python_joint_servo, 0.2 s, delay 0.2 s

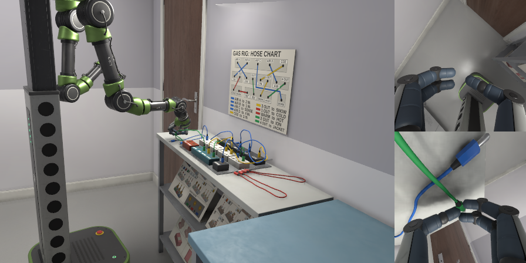R joints -8 9 80 12 -54 -135, 569 -46 876, -2 63 -77, -87 37 33, 0, tips 0 -8 128, 12 13 132, -12 4 128. L joints 26 -14 141 27 -109 100, 358 341 1058, 11 33 -94, 48 -84 -24, 16, tips 0 17 130, 12 -16 131, -12 -16 130. Torso joints 744. Base. Camera -301 -1566 1334, 54 80 -24, 83 -55 3
right.servo_j([-0.137, 0.154, 1.388, 0.211, -0.938, -2.360])
right.gripper.move(0.000)
right.move_thumb(0.000, -0.008, 0.128)
right.move_index(0.012, 0.013, 0.132)
right.move_middle(-0.012, 0.004, 0.128)
left.servo_j([0.451, -0.249, 2.453, 0.475, -1.910, 1.749])
left.gripper.move(0.016)
left.move_thumb(0.000, 0.017, 0.130)
left.move_index(0.012, -0.016, 0.131)
left.move_middle(-0.012, -0.016, 0.130)
torso.move(0.744)
base.move(0.000, 0.000, 0.000)

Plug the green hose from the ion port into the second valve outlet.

right.servo_j([-0.135, 0.154, 1.429, 0.202, -0.987, -2.338])
right.move_thumb(0.000, -0.006, 0.127)
right.move_index(0.012, 0.005, 0.127)
left.move_thumb(0.000, 0.018, 0.130)
left.move_middle(-0.012, -0.015, 0.131)
